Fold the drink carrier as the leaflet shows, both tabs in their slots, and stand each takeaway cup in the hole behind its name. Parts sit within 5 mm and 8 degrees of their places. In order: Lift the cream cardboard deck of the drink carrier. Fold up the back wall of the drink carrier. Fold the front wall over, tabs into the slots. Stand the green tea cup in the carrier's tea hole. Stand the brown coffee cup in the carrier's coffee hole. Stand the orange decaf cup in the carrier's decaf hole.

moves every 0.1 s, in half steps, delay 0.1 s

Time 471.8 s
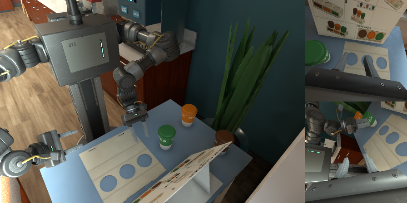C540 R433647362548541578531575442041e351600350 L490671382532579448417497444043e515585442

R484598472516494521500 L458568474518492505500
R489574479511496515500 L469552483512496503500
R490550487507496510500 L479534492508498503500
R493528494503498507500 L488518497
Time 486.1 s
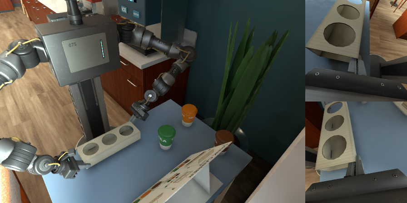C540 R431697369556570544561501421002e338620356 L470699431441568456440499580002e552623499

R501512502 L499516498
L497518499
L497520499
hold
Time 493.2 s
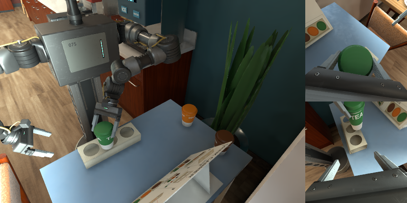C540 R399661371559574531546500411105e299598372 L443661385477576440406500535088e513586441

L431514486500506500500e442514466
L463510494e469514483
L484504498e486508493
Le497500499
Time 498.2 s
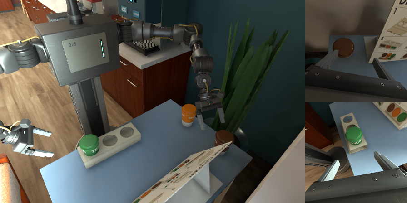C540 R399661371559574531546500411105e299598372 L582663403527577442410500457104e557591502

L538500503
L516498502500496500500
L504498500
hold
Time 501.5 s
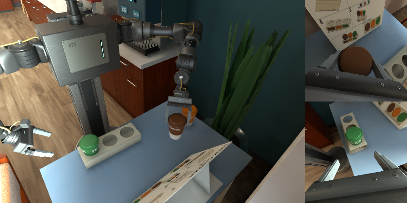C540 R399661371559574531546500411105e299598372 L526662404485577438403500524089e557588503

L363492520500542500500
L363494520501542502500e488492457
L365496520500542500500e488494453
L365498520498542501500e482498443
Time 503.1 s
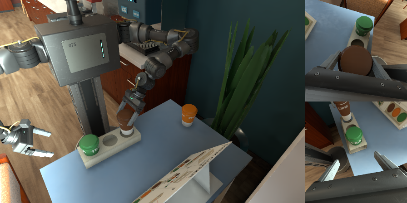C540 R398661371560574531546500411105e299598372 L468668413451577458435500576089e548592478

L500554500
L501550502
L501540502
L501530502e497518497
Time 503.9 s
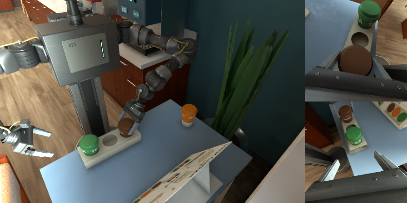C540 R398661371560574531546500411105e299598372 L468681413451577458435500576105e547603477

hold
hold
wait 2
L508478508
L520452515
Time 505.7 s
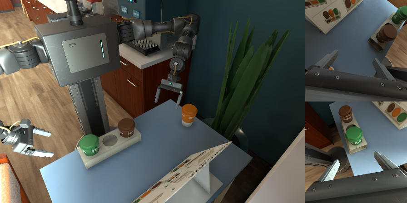C540 R398660371560574531546500411105e299598372 L529662440479582447406498534105e558586534

L627500552508464494500
L619502549507466497500
L595500537506474498500
L568498527504482498500
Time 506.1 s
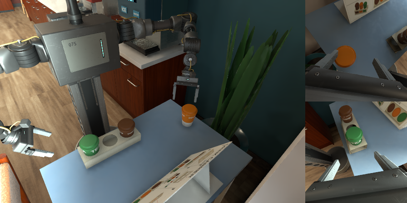C540 R399661371559574531546500411105e299598372 L552662450493585448401499512105e556587545

L539498516503488497500
L517500508
hold
L500500500
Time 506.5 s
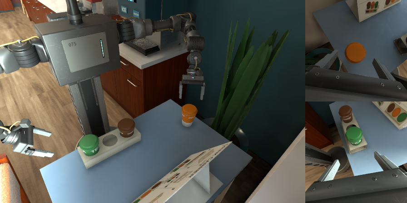C540 R398661371559574531546500411105e299598372 L557662452496586449400500507105e555587547

hold
hold
L500522491
L498546481
L498566475e510514463
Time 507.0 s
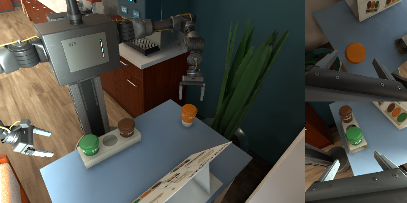C540 R398660371560574530546500411105e299598372 L557666450497586449400500507105e556589545

L499570472e510514458
L499562477
L498550481
L499538487
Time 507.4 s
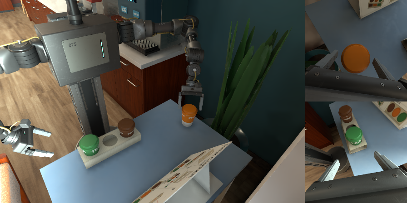C540 R399661371559574531546500411105e299598372 L557678445496586449400500507105e558592537

L498528490498500501482
hold
L499504498
hold
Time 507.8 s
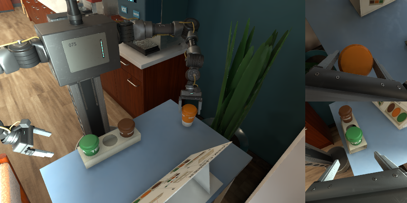C540 R399661371559574531546500411105e299598372 L557682444496586449400500507089e558594535

hold
hold
L496478495
L488454488500502500500
L468430472500506500500
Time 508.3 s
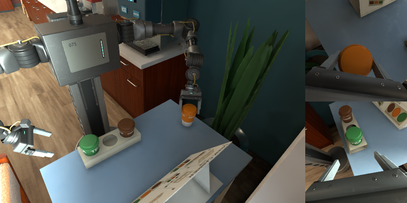C540 R399661371559574531546500411105e299598372 L556679443496586449400500508089e558592535

L447418458500510500500
L430418443500512500500e502456449
L421426438499514498500e500454435
L412436438500514500500e497454427
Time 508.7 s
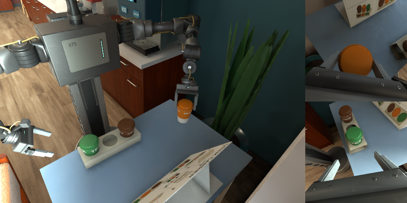C540 R399661371559574531546500411105e299598372 L543664433492586449401500515089e558584526

L406438438500516500500e493454424
L401444443500516500500e489458420
L399446443500516500500e486460417
L396454447500516500500e480462415
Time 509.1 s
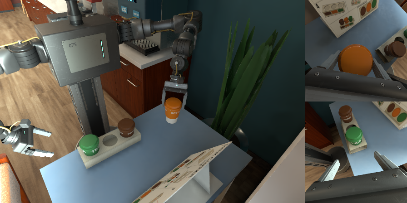C540 R399660371559574531546500411105e299598372 L524652421487586451403500526089e556576510

L394456448498516501500e473460413
L392460451498516501500
L389464455500518500500
L386468458500518500500
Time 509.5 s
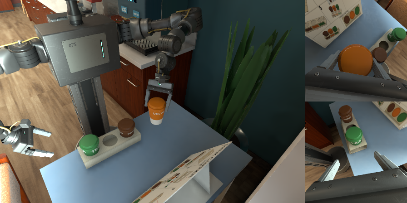C540 R399661371559574531546500411105e299598372 L502645411481586452407500537089e550568492

L385474461500518500500
L382480464500518500500e446472410
L381488467500518500500e441476410
L380500469498516501500e438488412
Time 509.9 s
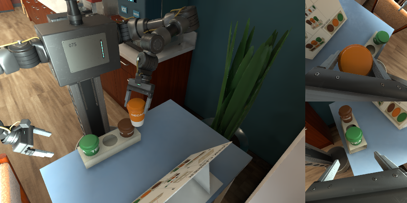C540 R399661371559574531546500411105e299598372 L478641403476586455412500548089e539563474

L380516476498516501500e436504412
L388538483500516500500e437522414
L400558487500514500500e441538419
L427576492501510502500e457556436
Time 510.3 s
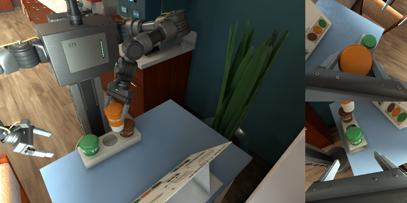C540 R398661371559574531546500411105e299598372 L456648399471586458418500557089e527566456

L451584497499506503500e473566453
L477572501498504501500
L493552503
L501526502
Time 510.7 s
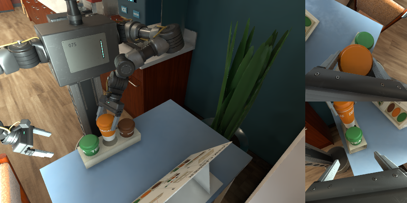C540 R399661371559574531546500411105e299598372 L449663399469586459420500560089e523578449

L501510502
L501502502
hold
hold
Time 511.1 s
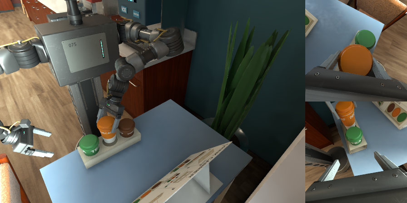C540 R398661371560574531546500411105e299598372 L449664399469586458420500560089e523580449

hold
hold
L500518500
L500540500
L501556502
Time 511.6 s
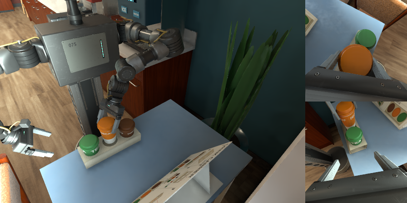C540 R398661371560574531546500411105e299598372 L449668399469586459420500560089e523583448

L501556502
L501550502
L501540502
L501530502
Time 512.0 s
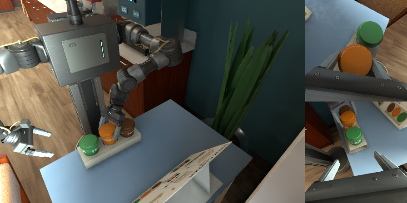C540 R399661371559574531546500411105e299598372 L449679399469586458420500560089e523592448

L501522502500500500516
L500512500
hold
hold
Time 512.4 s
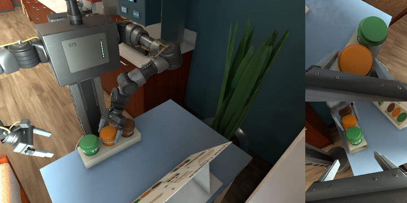C540 R399661371559574531546500411105e299598372 L449682399469586458420500560105e523595448

hold
hold
L506476508
L512450517e511452510
L517424525e514426518
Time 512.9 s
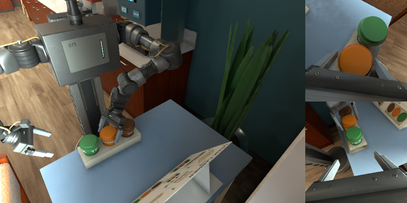C540 R399661371559574531546500411105e299598372 L450679399469586458420500560105e525591449

L520410531
L525402533
L527406536
L525420533
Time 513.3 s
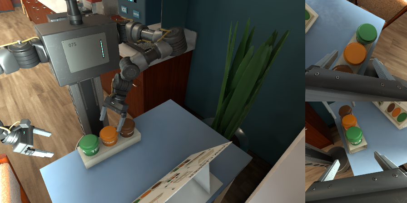C540 R398661371560574531546500411105e299598372 L454661406469585458420500560105e529575456

L521438528
L512466517
hold
L500500500
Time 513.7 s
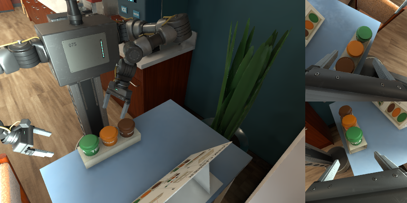C540 R399660371560574531546500411105e299598372 L457651410469585458420500560105e532568461

hold
hold
hold
hold
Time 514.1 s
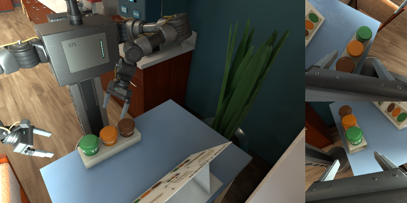C540 R398661371560574531546500411105e299598372 L457651410469586459420500560105e532568461

hold
hold
hold
hold
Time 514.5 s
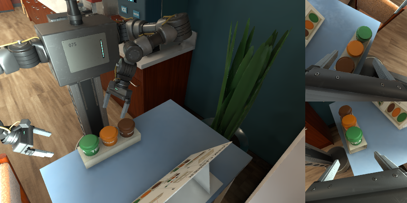C540 R398661371560574531546500411105e299598372 L457651410469586459420500560105e532568461

hold
hold
hold
hold
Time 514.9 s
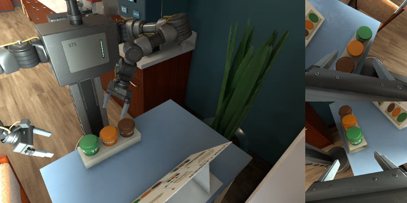C540 R398661371560574531546500411105e299598372 L457651410469586459420500560105e532568461

done
